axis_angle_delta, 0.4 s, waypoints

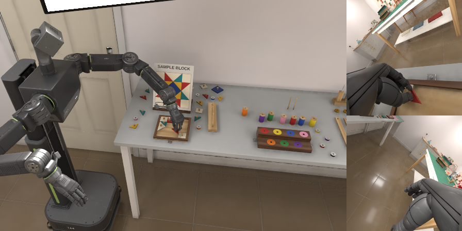R 356 -522 219, 0 0 -100, 98 -21 0, 81, tips 13 -10 103, 18 89 104, 3 90 105, -11 90 102, -24 88 86. L 660 82 59, 0 0 -100, -70 72 0, 4, tips 13 -31 105, 21 -46 106, 5 -49 106, -8 -35 50, -18 -34 45. Base. Camera 845 -1132 1200, -12 75 -65, 99 15 -1

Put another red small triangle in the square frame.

right position: 0.0 0.0 0.0; rotation: -1.00 0.05 0.02 0.1; thumb: 0.0 0.0 0.0
left position: -0.2 0.2 -1.6; rotation: 0.04 -0.02 -1.00 3.5; gripper: 0.0; thumb: 0.1 -0.8 -0.2; index: -0.1 0.4 -0.1; middle: 0.0 0.4 -0.2; ring: 0.0 0.1 0.1; little: 0.0 0.0 0.0
base: 0.0 0.0 0.0
